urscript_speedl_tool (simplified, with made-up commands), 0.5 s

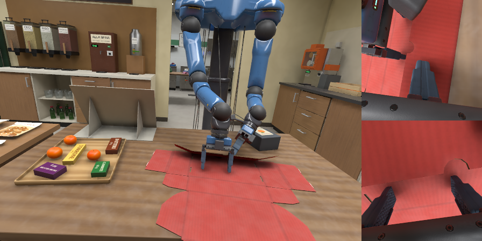R 165 406 647, -3 96 -26, 99 0 -12, 94. L 251 376 726, -54 69 -48, 10 62 77, 0. Base. Camera 424, 2 32 95, 100 -6 0

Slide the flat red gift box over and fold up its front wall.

right: speedl(in_tool([0.000, 0.000, 0.000, 0.00, 0.00, 0.00]), a=5)
right: rq_move(0)
left: speedl(in_tool([0.000, 0.000, 0.000, 0.00, 0.00, 0.00]), a=5)
left: rq_move(254)
set_base([0.000, 0.000, 0.000])
